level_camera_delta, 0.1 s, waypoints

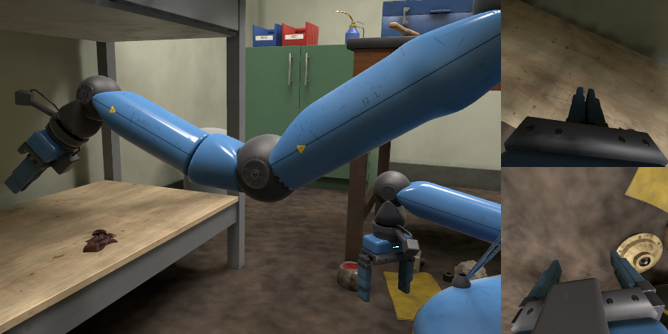R 292 433 851, 0 100 0, 93 0 36, 94. L -415 176 744, -73 68 9, 12 0 99, 8. Camera 590, 0 19 98, 100 -1 0

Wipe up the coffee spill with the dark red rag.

R500500500 L532529579500511502511
